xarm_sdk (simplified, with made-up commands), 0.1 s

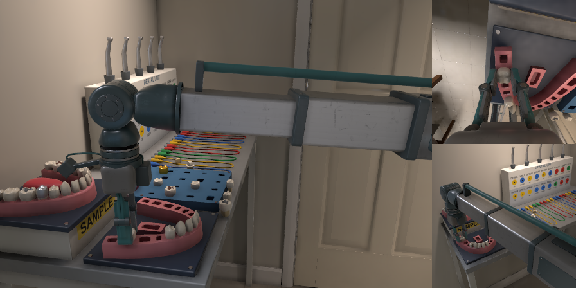R 805 158 908, 0 0 -100, 21 -98 0, 24. Base. Camera 538 674 1241, 19 -94 -30, -98 -20 -1
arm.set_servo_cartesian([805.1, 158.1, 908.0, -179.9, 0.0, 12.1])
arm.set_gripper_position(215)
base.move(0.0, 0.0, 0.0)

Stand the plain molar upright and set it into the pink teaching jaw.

arm.set_servo_cartesian([805.2, 158.1, 905.0, -179.9, 0.2, 12.1])
arm.set_gripper_position(135)
